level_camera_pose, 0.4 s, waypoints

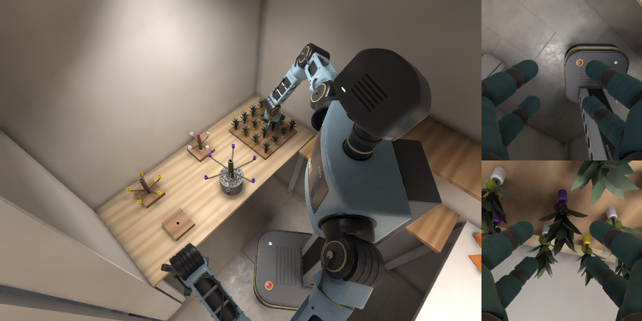R 190 1086 995, 17 91 39, -92 1 38, 46, tips 18 -31 131, 19 31 131, -19 31 131, -19 -31 131. L -127 906 156, 0 100 0, 10 0 100, 39, tips 19 27 131, 19 -28 131, -19 -28 131, -19 28 131. Base. Camera 1201, 1 83 56, 100 -1 0
R547772499517591539408501538046t500500500i500500500m500500500r500500500 L468727289500600500510500600039t500500500i500500500m500500500r500500500 B500500500

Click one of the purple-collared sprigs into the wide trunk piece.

R549787502516591539408500538046 Li500500501m500500501
